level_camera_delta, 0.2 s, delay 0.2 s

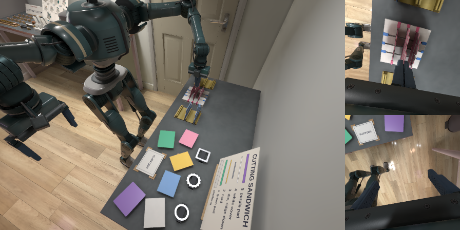R -324 382 253, 0 100 0, -43 0 -90, 110. L 149 595 779, 1 100 0, 91 -1 -42, 1. Base. Camera 1513, 0 75 67, 100 0 0

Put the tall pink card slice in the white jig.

R500500500 L501505501500500500499 B500500500
